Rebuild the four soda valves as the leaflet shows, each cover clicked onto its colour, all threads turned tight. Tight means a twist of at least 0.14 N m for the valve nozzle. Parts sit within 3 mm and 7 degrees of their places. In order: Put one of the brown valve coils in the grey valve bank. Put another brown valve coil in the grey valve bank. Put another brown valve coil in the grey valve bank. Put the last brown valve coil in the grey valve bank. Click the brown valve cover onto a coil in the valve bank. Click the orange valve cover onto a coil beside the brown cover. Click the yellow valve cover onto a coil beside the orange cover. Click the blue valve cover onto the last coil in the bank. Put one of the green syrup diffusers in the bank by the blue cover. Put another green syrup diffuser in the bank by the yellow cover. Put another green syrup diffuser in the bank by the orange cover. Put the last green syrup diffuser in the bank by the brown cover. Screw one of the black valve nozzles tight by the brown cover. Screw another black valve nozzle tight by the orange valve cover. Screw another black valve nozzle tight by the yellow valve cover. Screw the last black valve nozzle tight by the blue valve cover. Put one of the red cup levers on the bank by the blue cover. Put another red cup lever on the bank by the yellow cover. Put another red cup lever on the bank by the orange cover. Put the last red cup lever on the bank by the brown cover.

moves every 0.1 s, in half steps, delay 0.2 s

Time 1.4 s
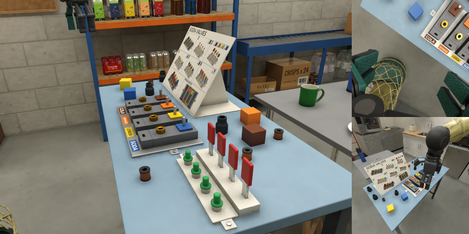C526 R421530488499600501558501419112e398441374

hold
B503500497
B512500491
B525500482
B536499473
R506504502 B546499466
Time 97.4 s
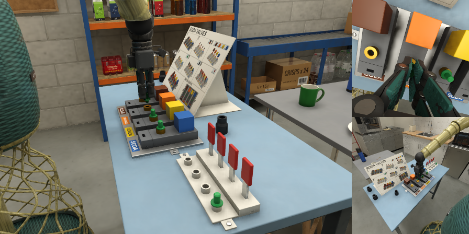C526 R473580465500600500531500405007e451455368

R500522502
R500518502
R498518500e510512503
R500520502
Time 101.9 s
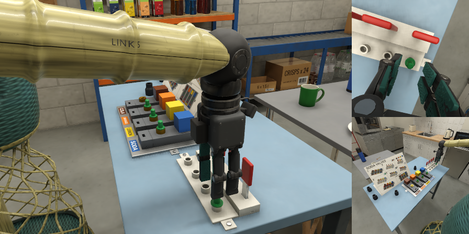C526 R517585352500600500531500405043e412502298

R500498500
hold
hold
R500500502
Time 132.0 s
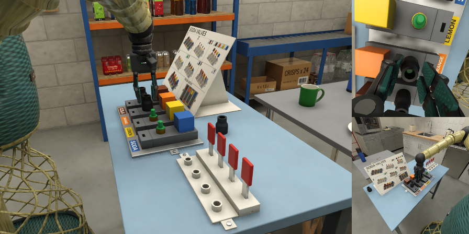C526 R473582465500600500402500480038e463489351

hold
R498498502500468500500e502510498
R500498502500436500500
R500500500500424500500e504516496
R500500500498422500500
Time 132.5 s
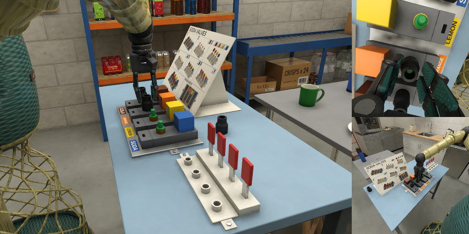C526 R473582465500600500405500470038e464490350

R500500500498422500500e504514498
R500500500500428500500
R500500500500456500500
hold
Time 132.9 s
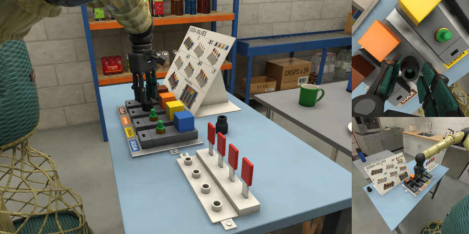C526 R473582465500600500437500422038e464492350

R498500502500498500500
R498500502500500500462
hold
hold
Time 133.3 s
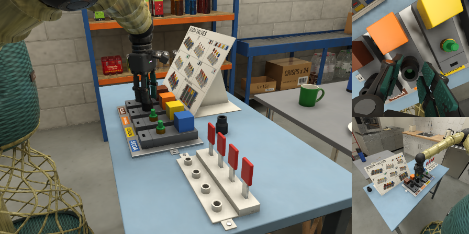C526 R473582465500600500454500411038e464493349

hold
hold
hold
R500500500500534500500e500500500
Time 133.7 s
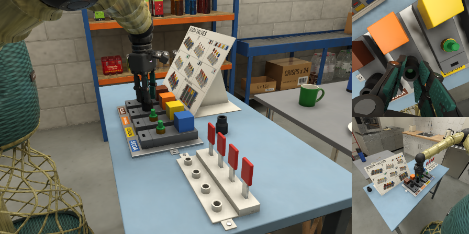C526 R473582465500600500453500412025e464493350

R500500500500570500500
R500500498500584500500e498490504
R500500498500580500500
R500500498500550500500
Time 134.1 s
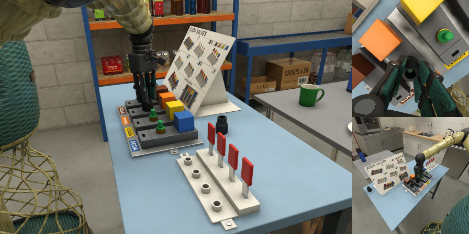C526 R473582465500600500427500431025e464492350

hold
hold
R498500500500506500500
hold
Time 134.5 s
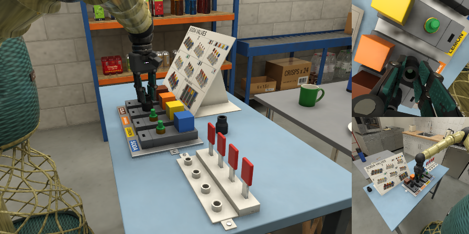C526 R473582465500600500411500454025e464490350

hold
R498500500500504500515
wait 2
R500498500
hold
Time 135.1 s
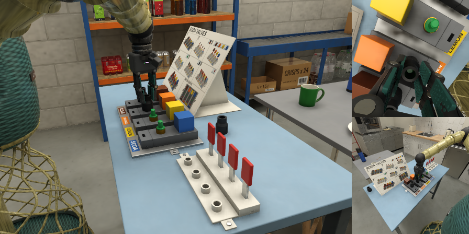C526 R473582465500600500411500455041e464490350

hold
hold
R498476504500498500500e496494498
R495454514500490500500e497484506
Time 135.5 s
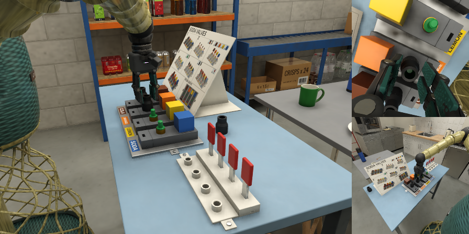C526 R473582465500600500410500456041e464490350

R486450547498464500500e513476541
R481458582496438500503e532476578
R484468604496424498500e540480599
R487476607496416500500e541486607
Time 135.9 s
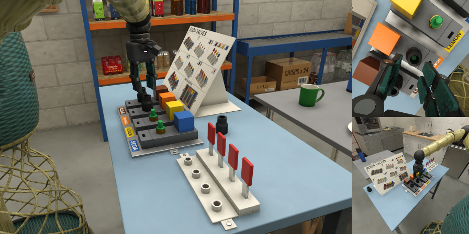C526 R471573471500600500420500440041e464487354

R489480607496410500500e539496609
R493484609498406500500e535504608
R497488611496402502500e533510608
R499488608496398502504e529518608
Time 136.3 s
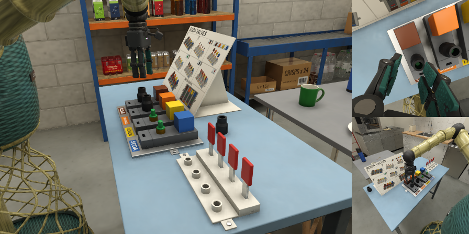C526 R468568498502600497482497402044e475484383

R501492608496396502500e525522606
R503494606496398502504e521526607
R505496604494398502500e516528603
R508498600494400502500e510528600
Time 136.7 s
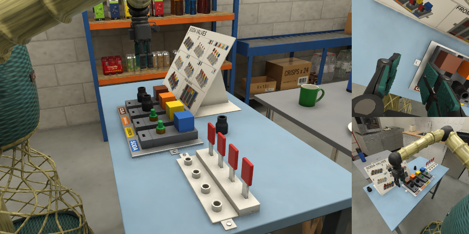C526 R468566519502600495548494413049e479487402

R510500598494402502500e506530596
R512500597494400502503e502530594
R516504595494402504500e498530593
R520504593494404504500e493528589
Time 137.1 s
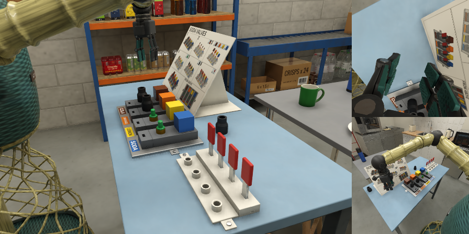C526 R470565543504600492598494480053e481495430

R521508591494408504500e491534587
R525508588494410504500e487532587
R529510586494410504500e483530586
R535514583492412505500e479532582
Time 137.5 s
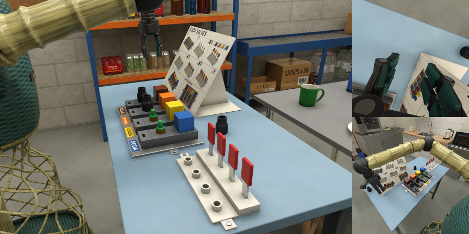C526 R474567564505599491587500548053e479502450

R541518579494416504500e477532582
R550520574494418504500e474530576
R556524566494422504500e474532570
R562530551494428504500e477534558
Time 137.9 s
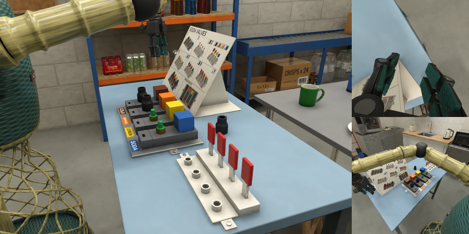C526 R481570580506599489547507588053e475508464

R567532535494434504500e480530546
R570532516494440502500e486528529
R568530502496446502500
R565530489496452502500
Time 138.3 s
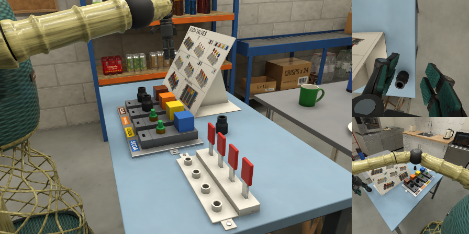C526 R496577590507599487490514599053e468517480

R561526483496456502500
R547520482498468502500
R529514486498480500500
R513506491498490500500
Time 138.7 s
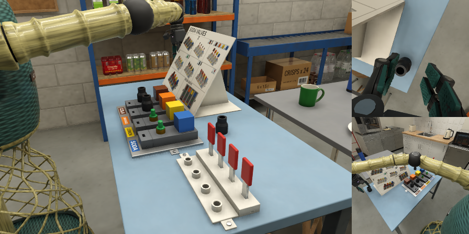C526 R508583588508599487459515590053e468520481

hold
hold
R512512495e504516496
R521528490
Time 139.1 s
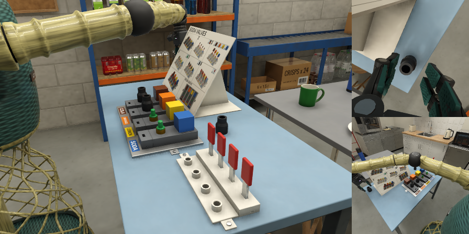C526 R510583587509599487455516588053e468521481

R517538491
R507536493
R500522498
hold
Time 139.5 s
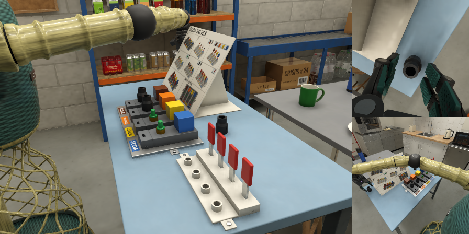C526 R513591585508599486455516588053e469525480

hold
R500498498500500498460
R500498498500500500460
R500498500500500500460
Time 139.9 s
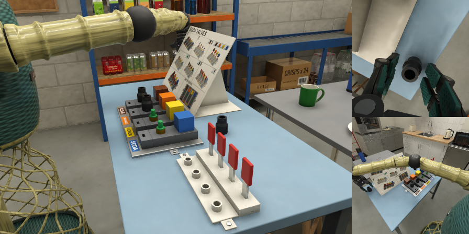C526 R513592585509599486455516588051e470525479

R500500500500500500468
hold
hold
hold
hold
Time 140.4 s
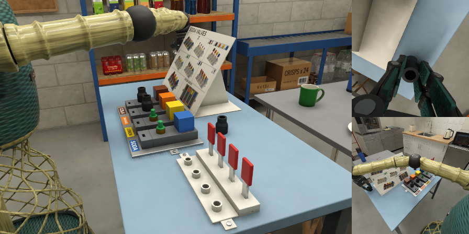C526 R513591585509599487455516588025e470525479

R491484507500498500500
R479466512
R465456517500496500500e495482506
R453458520500494502500
R447458518500494502500
